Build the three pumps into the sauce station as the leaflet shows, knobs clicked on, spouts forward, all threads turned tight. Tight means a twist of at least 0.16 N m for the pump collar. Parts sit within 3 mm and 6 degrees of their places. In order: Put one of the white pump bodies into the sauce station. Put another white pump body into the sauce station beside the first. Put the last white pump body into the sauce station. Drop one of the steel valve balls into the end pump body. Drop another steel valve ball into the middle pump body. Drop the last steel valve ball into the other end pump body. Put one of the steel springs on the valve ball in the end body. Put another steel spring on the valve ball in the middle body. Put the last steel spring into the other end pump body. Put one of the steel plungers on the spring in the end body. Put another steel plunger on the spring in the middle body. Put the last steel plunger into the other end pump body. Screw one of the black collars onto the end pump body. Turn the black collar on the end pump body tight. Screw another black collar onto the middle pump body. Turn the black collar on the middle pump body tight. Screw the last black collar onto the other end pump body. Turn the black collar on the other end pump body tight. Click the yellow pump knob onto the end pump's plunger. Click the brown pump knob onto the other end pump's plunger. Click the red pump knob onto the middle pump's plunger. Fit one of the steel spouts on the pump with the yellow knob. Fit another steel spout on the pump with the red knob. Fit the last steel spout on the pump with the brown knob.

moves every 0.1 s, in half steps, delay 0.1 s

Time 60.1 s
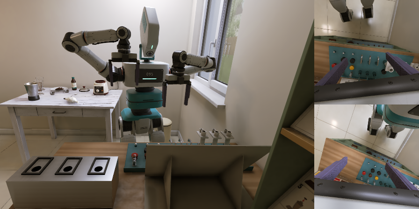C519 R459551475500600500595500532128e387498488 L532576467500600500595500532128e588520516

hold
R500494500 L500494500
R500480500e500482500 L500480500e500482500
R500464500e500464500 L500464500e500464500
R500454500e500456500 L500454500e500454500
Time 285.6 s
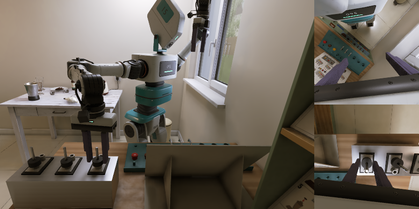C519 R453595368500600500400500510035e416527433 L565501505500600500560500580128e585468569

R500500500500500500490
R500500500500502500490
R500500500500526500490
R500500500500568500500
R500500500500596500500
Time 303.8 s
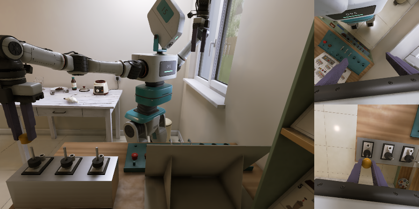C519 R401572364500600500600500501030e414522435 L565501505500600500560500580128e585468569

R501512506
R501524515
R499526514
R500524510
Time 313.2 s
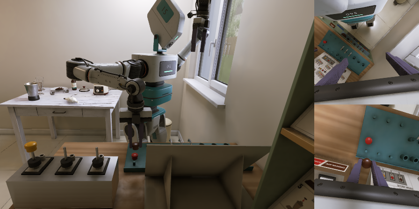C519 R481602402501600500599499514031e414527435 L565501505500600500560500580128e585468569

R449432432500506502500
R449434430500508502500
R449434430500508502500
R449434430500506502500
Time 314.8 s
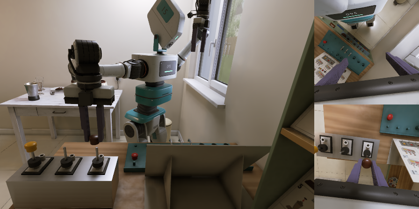C519 R453573365500600500600500501031e421528429 L565501505500600500560500580128e585468569

R498526516
R499524512
R501524506
R500520500
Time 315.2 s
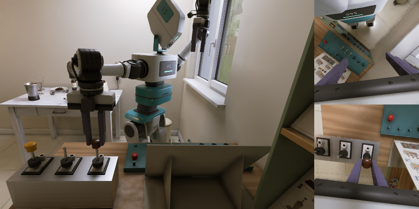C519 R453578368500600500600500501031e417527432 L565501506500600500560500580128e585468569

R500518500
R500516500
R500510500
hold
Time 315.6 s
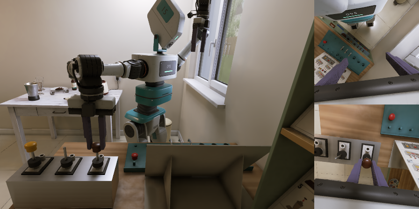C519 R453582368500600500600500501031e417527433 L565501506500600500560500580128e585468569

hold
R500512500
R500518500e498508500
R498522500
R500526498
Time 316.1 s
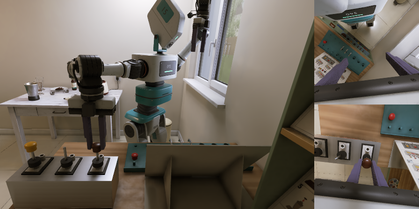C519 R453582368500600500600500501031e416527433 L565501506500600500560500580128e585468569

hold
hold
R499520498
R499512498
R500508498
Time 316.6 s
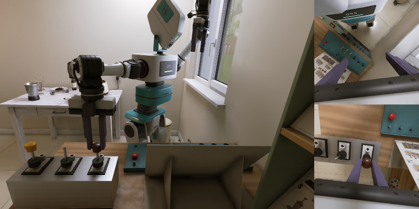C519 R453582368500600500600500501031e417527433 L565501506500600500560500580128e585469569

R500504498
hold
hold
R500502500
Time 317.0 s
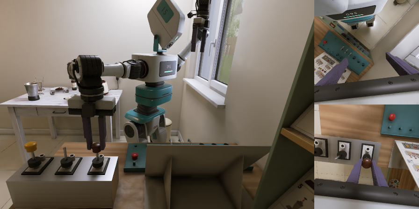C519 R453582368500600500600500501031e417528432 L565501506500600500560500580128e584469569

R500502500500500500520
hold
hold
hold
hold
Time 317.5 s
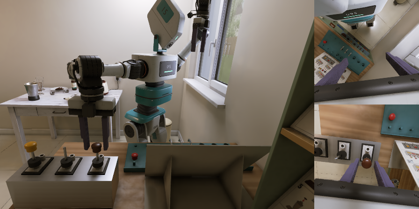C519 R453582368500600500600500501051e417528432 L565501505500600500560500580128e584469569

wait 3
R500482500
R501466504
R513458524500498500500
R524462545
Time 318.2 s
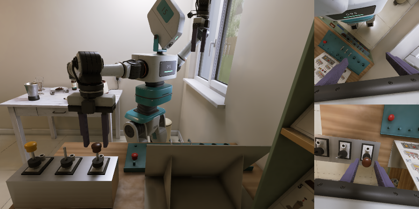C519 R453578369500600500600500501051e417527432 L565501505500600500560500580128e584469569

R532492563500498500500
R537526575500496500500
R536554573502496500500
R533568568502496499500
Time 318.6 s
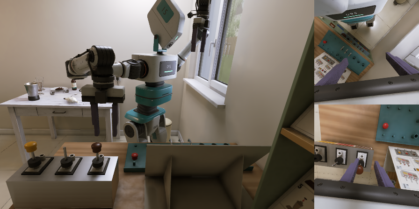C519 R460576381500600499600500503051e412526437 L565501506500600500560500580128e584469569

R532574563502496499500e480502522
R532574563500496498500
R532574563
R531574565502498499500
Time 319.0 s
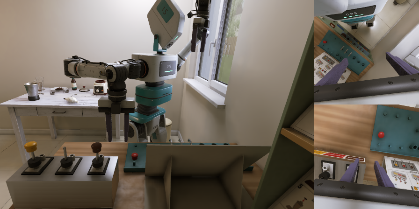C519 R467592395500600499600500506051e408526442 L565501505500600500560500580128e585468569

R532572563502496499500
R532572563500496500500
R530570561500496500500
R529566559
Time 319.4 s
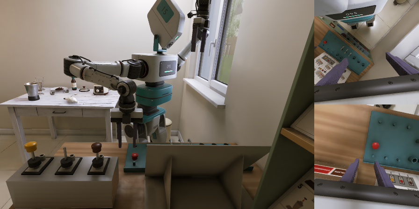C519 R473608409499600500600501509051e408524442 L565501505500600500560500580128e585468569

R525554549500498498500
R520542538
R512528526500498498500
R507516514
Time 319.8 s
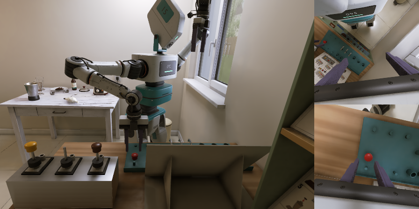C519 R479620420500600500599500510051e411525438 L565501505500600500560500580128e585468569

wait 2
R500500500
hold
R500502500
R498512500
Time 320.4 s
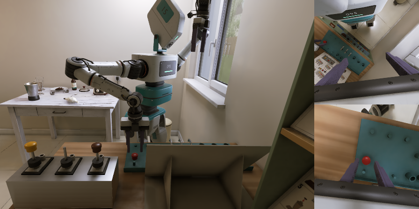C519 R480622422500600500599500511051e412525437 L565501506500600500560500580128e585468569

R499522498
R500530498
R498532500
R500524500
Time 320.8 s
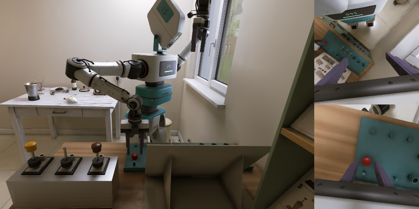C519 R480626422500600500599500511051e413526436 L565501505500600500560500580128e585468569

R500514500
R500506500
R500502500
hold
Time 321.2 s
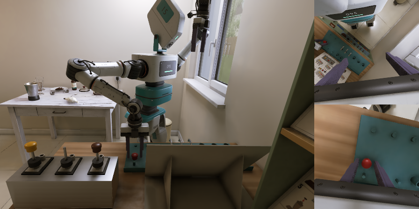C519 R480630422500600500599500511051e414527435 L565501505500600500560500580128e585468569

R500500500500500502460
R500500500500500502460
R500500500500500500460
hold
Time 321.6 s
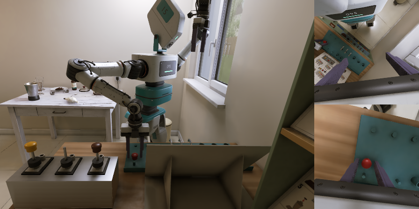C519 R480630422500600500599500511051e415527434 L565501505500600500560500580128e585468569

hold
R500500500500500500468
hold
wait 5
R499484498
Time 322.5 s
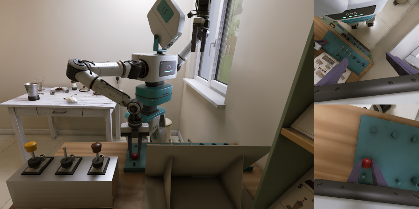C519 R480630422500600500599500511030e415527434 L565501505500600500560500580128e585468569

R495466495
R482450481e470492530
R466440463500502500500
R455436450
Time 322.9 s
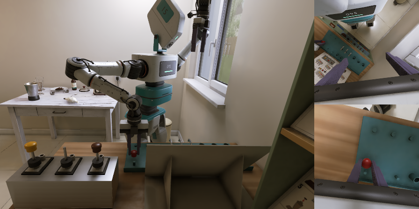C519 R478624420500600500599500511030e411526438 L565501505500600500560500580128e585468569

R448438444500502500500
R444438441500504500500
R444438441
R444438441500502502500e490502516
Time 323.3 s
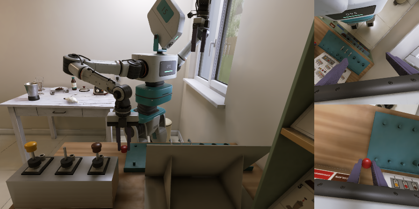C519 R467610408501600500600499509030e405523446 L565501505500600500560500580128e585468569

R445438439500502502500
R445440439500504502500
R444440441500504502500
R445440439
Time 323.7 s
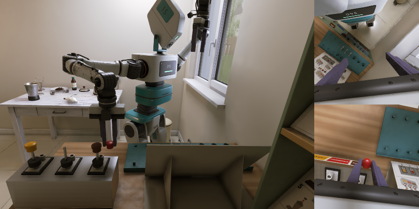C519 R455596395500600500600500507030e403523449 L565501505500600500560500580128e585468569

R445442439500502500500
R445442439500504502500
R445442439500504502500e519506472
R443448437498504501500e522510468
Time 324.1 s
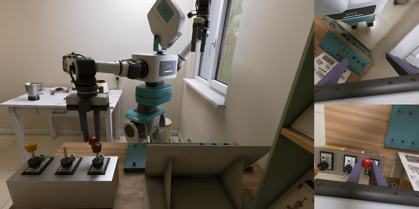C519 R443583382501600501600499504030e405522446 L565501505500600500560500580128e585468569

R443458437
R449472446500502502500
R461486457499502504500
R475494469497502503500
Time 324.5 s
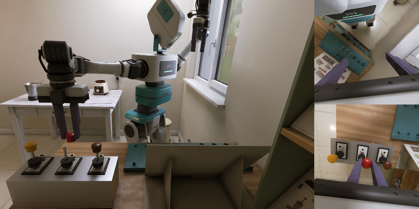C519 R431573369501600501600499502030e411524439 L565501505500600500560500580128e585468569

R484496482
R492498492
hold
hold
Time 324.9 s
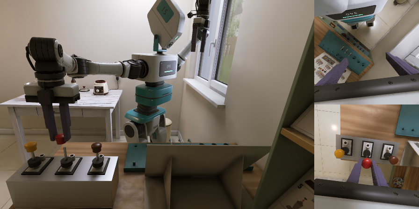C519 R427572365500600500600500502030e413525436 L565501506500600500560500580128e585468569

hold
R498512508
R499524514
R499528514
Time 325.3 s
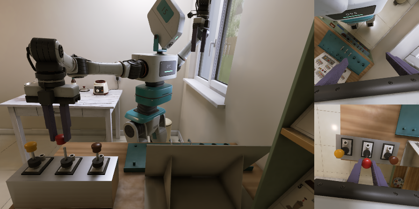C519 R427573365500600500600500501030e412524437 L565501505500600500560500580128e585468569

R500524510
R501522506
R501520502
R500520500
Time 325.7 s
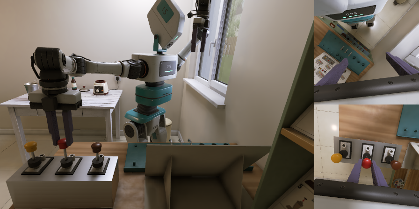C519 R427579367500600500600500501030e410524440 L565501505500600500560500580128e585468569

R500518500
hold
hold
hold
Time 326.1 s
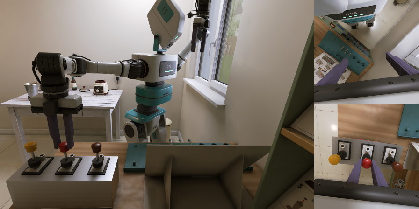C519 R427582368500600499600500501030e409524440 L565501506500600500560500580128e585468569

R500512500
R500518500
R498522500502500500500
R499526498
hold
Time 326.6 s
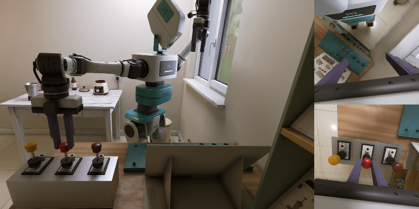C519 R427582368500600499600500501030e409524440 L565501506500600500560500580128e585468569

hold
R499520498
R499512498
R499508498
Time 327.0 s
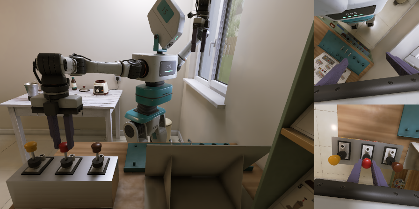C519 R427582368500600499600500501030e409524440 L565501506500600500560500580128e585468569

R500504498
hold
hold
R500502500
R500502500500500500521
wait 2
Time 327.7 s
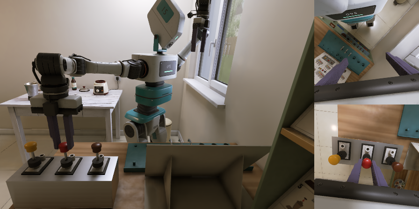C519 R427582367500600500600500501030e410524440 L565501506500600500560500580128e585468569

hold
hold
hold
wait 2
R500482500
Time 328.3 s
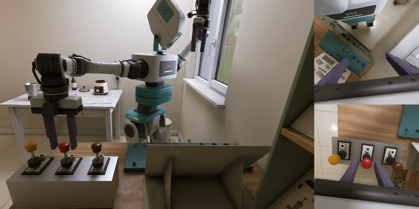C519 R427582367500600500600500501051e410524440 L565501506500600500560500580128e585468569

R503464503500500500479
R525456516
R549462535
R568478550498500500500
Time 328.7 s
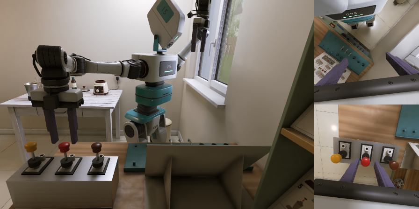C519 R429576369500600500600500501051e410523440 L565501505500600500560500580128e585468569

R578496558e482504522
R584518562500498498500
R582534561500498498500
R582540561
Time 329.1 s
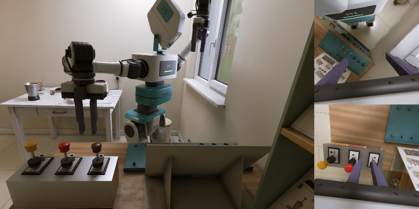C519 R445574381500600498600501502030e406523444 L565501506500600500560500580128e585468569

R580540559500500498500
R582542559500498498500
R582542559499498498500
R580540559e515512479
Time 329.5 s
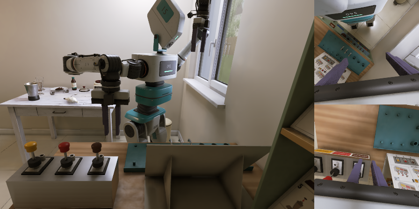C519 R463583394500600497600501503030e406523444 L565501506500600500560500580128e585468569

R580538559
R580540559500498500500
R580540559500498500500
R580540559499500498500
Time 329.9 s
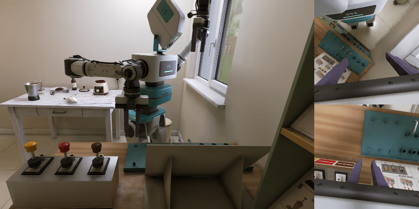C519 R480592407499600496600501503030e411525438 L565501505500600500560500580128e585468569

R578540558499500498500
R580538559
R580538559498498500500
R580540559
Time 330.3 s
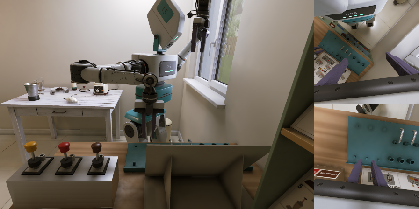C519 R498600419500600494600500504030e423530427 L565501506500600500560500580128e585468569

R578538558
R579538556499498498500e593536463
R575536554
R563530546
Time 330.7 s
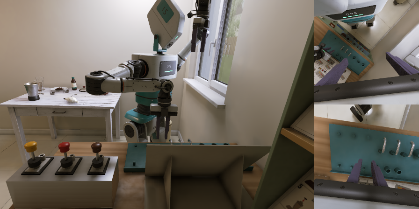C519 R515609432500600493600501505030e443538417 L565501505500600500560500580128e584468569

R549524537
R533516525
R519510515
R509504506498500500500
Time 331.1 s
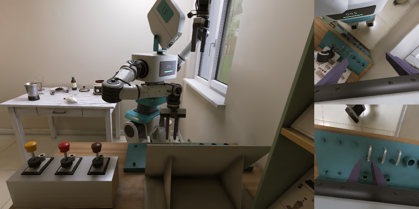C519 R526614440500600492600500505030e458544415 L565501505500600500560500580128e584468569

hold
hold
hold
R500516498
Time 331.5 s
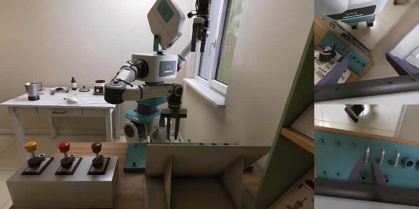C519 R527615441500600492600500505030e459545415 L565501505500600500560500580128e584468569

R499532498
R499540496
R501540496
R500532498
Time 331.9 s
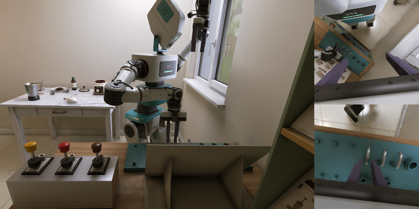C519 R527620441500600492600500505030e459547415 L565501505500600500560500580128e584468569

R500522500
R500510500
hold
hold
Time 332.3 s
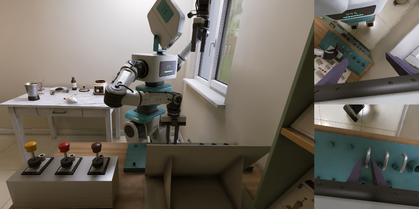C519 R527625440500600492600500505030e459549415 L565501505500600500560500580128e585468569

R500500500500500500470
hold
hold
hold
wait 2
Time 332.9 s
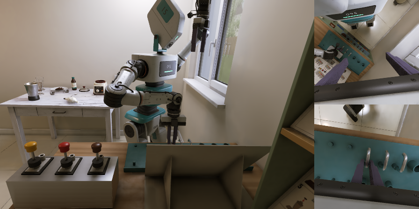C519 R527625440500600492600500505009e459549415 L565501505500600500560500580128e584468569

hold
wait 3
R500482500
R497462497
R482448491
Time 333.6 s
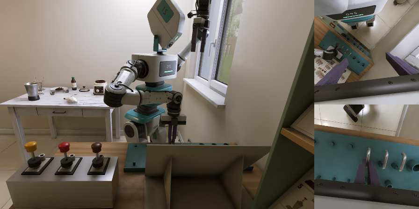C519 R527623440500600492600500505008e459549415 L565501505500600500560500580128e584468569

R462444480500500500500
R438452468502500500500
R417464459
R408470455502500500500
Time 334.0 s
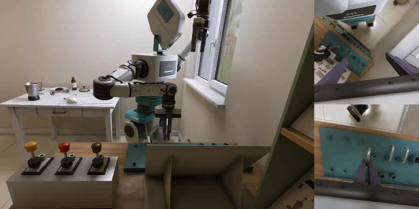C519 R517612435501600492600500505008e448542416 L565501505500600500560500580128e585468569

R408472455502500500500
R408470455
R406470454501502502500
R406470454
